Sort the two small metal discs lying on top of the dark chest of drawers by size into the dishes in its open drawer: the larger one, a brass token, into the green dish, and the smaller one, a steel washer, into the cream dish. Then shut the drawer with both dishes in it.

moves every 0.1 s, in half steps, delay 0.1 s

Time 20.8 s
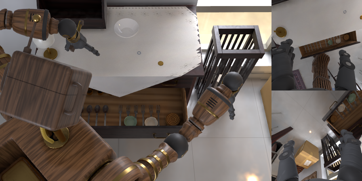C562 R595820400500600500429500570126t500425645i523574647m500574647r477574647e538790342 L434797465510596526594500465126t500576645i523426647m500426647r477426647e346720440

hold
L500498498i500498499r500498499
Li500490495r500490495
R500498500 Li500486493r500486493
Li500480489r500480489
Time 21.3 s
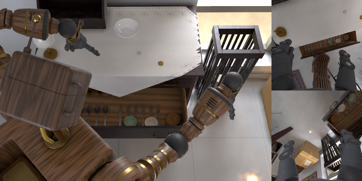C562 R595821400500600500429500571126t500425645i523574647m500574647r477574647e538790342 L434797465510596526594500465126t500576645i523421644m500426647r477421644e346719440

Li500484491r500484491
Li500487491r500487491
Li500491492r500491492
hold
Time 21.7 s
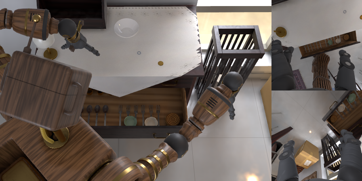C562 R595820400500600500429500570126t500425645i523574647m500574647r477574647e538790342 L434797465510596526594500465126t500576645i523403634m500426647r477403634e346719440

hold
L498500500
L499502498498500500500i500499500r500499500
L499504496496498499500
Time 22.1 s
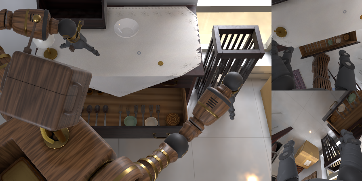C562 R595820400500600500429500570126t500425645i523574647m500574647r477574647e538790342 L434797464510596526594500465126t500576645i523398629m500426647r477398629e346721440

L498506491494496501500
L497508487492494500500
R500500498 L498510483488494499500
L497514481486492499500
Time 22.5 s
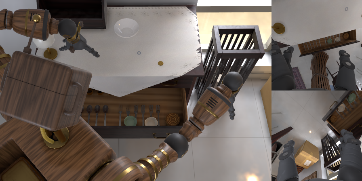C562 R595820400500600500429500570126t500425645i523574647m500574647r477574647e538790342 L434799462509598520595497469126t500576645i523398629m500426647r477398629e346722440

L495516478484490500500
L495516472480488499500
L496516468478486499500
L498518467475486500500
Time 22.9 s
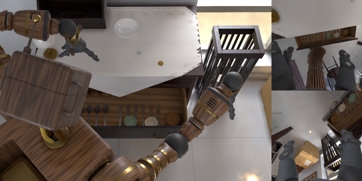C562 R595820400500600500429500570126t500425645i523574647m500574647r477574647e538790342 L433802456509599506597493479126t500576645i523398629m500426647r477398629e345726441

L496518464473486500500
L498514458471484499500
L499514454469480501500
L495512453467480502500
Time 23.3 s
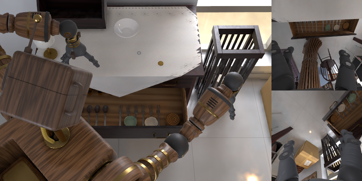C562 R595821400500600500429500570126t500425645i523574647m500574647r477574647e537790342 L433806447509599485599490494126t500576645i523398629m500426647r477398629e345727441

L500508451465478502500
R500500498 L505504448463478501500
R502500500 L509502449460478503500
L510498449458476502500
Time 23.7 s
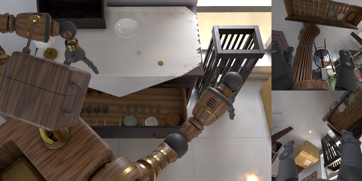C562 R595820400500600500429500571126t500425645i523574647m500574647r477574647e537790342 L433807435513591460599492513126t500576645i523398629m500426647r477398629e347726442

L510492451456474502500
R499498498 L510486451454472501500
L510482453452472503500
R496498501 L512476458450472504500
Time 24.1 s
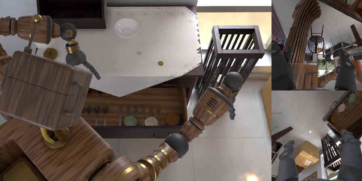C562 R595820400500600500429500571126t500425645i523574647m500574647r477574647e538790342 L436805425521576438595500532126t500576645i523398629m500426647r477398629e345733442

L517472463449472506500
L522468470449472506500
R502500499 L522464477447472506500
L520458484446472503500
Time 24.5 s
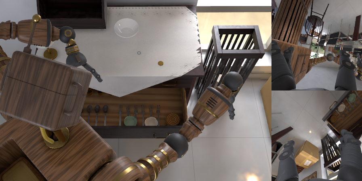C562 R595821400500600500429500570126t500425645i523574647m500574647r477574647e538790342 L441797417536545418584523549126t500576645i523398629m500426647r477398629e343740441

L518454492446474503500e490532491
L519452498446474503500e497518497
L521452505446476503500e497512497
L522450512448478502500e497510497
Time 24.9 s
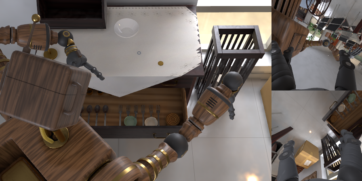C562 R595820400500600500429500570126t500425645i523574647m500574647r477574647e538790342 L445787416550515415574544551126t500576645i523398629m500426647r477398629e342744440

L520448517451480500500e498504500
L518446521451482500500e502496500
L515446524453484499500e505490505
L515446522458484496500e509484506
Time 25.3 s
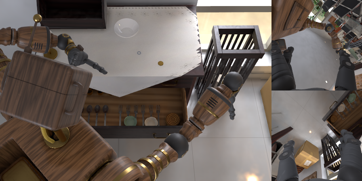C562 R595821400500600500429500571126t500425645i523574647m500574647r477574647e538790342 L450775420562485423567562541126t500576645i523398629m500426647r477398629e342745440

L517448523462484497500e514480510
R500500502 L520452526462486497500e505486505
L524456529464486497500e510480509
L526458529466484498500e521468515
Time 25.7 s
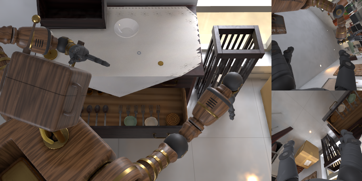C562 R595821400500600500429500570126t500425645i523574647m500574647r477574647e537790342 L455763427570460440564572527126t500576645i523398629m500426647r477398629e345740443

L528462529467484500500e527460517
L528470529469482501500e531462518
L530478528471482501500
L532484530472482504500
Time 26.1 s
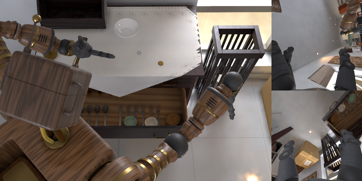C562 R595820400500600500429500570126t500425645i523574647m500574647r477574647e537790342 L461756434575450458561577518126t500576645i523398629m500426647r477398629e350733446

L533490533473480508500
L531498534473478508500
R498498500 L526504535475478508500
L525512533477478511500
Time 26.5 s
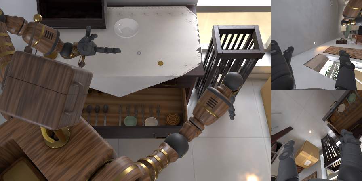C562 R595821400500600500429500570126t500425645i523574647m500574647r477574647e537790342 L469755443584448483554584510126t500576645i523398629m500426647r477398629e360724450

L525516531479478511500
R500500498 L526522529480480514500
R502500500 L526528529480480516500
L522532528482478516500
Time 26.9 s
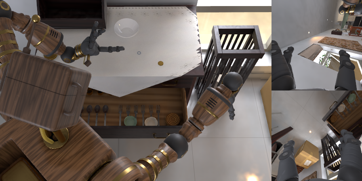C562 R595820400500600500429500571126t500425645i523574647m500574647r477574647e537790342 L474760450590456504544590504126t500576645i523398629m500426647r477398629e368719453

L517534525484478517500
L511536523486480515500
L508538518486482515500
L506540518487482518500
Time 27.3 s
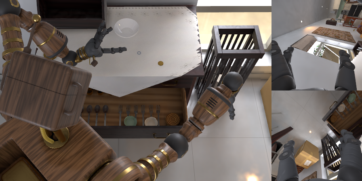C562 R595820400500600500429500571126t500425645i523574647m500574647r477574647e538790342 L477768455592467520534594500126t500576645i523398629m500426647r477398629e375717454

L504540517489482518500
L502538515489482518500
R500500500 L501538511492484517500
R500500500 L498536508492486517500
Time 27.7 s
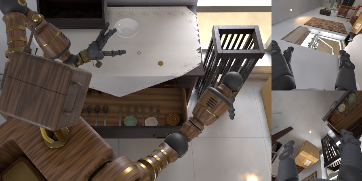C562 R595820400500600500429500570126t500425645i523574647m500574647r477574647e538790342 L478777459592481535522597495126t500576645i523398629m500426647r477398629e382715456

R500500498 L497534505492488517500
L495530505494488515500
R496496499 L493530504495488513500
R498498501 L492528506495490513500
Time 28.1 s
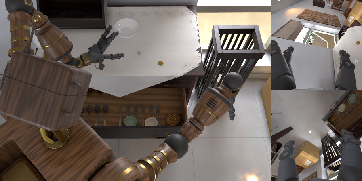C562 R595820399500600500429500571126t500425645i523574647m500574647r477574647e537790342 L477785461590494544511599492126t500576645i523398629m500426647r477398629e388714456

L495526505495492511500
R501500502 L495522505498492510500
L495518503498494510500
L496514499498494508500
